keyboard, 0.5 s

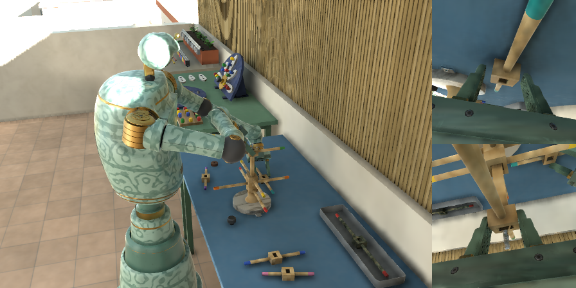R 122 791 1556, 61 78 13, -24 2 97, 39. L 197 1031 1762, 14 77 -62, 97 1 23, 55. Base. Camera 1058, -1 44 90, 100 3 0

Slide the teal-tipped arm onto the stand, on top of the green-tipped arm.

R> a1 f82 x10 L> d1 f5 s4 x26
